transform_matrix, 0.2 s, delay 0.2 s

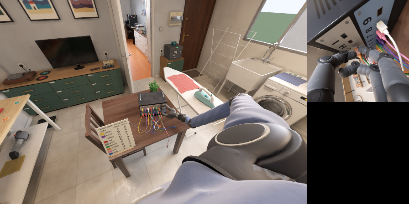R 743 -528 895, 89 46 -5, -30 50 -82, 0, tips 0 -14 168, 15 10 175, -15 -25 119. Base. Camera 124 -55 1738, 61 -39 -69, -54 -84 0
matrix: 0.350 -0.297 0.889 0.743 -0.738 0.497 0.456 -0.528 -0.577 -0.815 -0.045 0.895; gripper: 0.000; thumb: 0.000 -0.014 0.168; index: 0.015 0.010 0.175; middle: -0.015 -0.025 0.119
base: 0.000 0.000 0.000

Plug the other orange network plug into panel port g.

matrix: 0.349 -0.296 0.889 0.746 -0.739 0.497 0.455 -0.529 -0.577 -0.816 -0.045 0.895; thumb: 0.000 -0.006 0.163; index: 0.015 -0.004 0.169
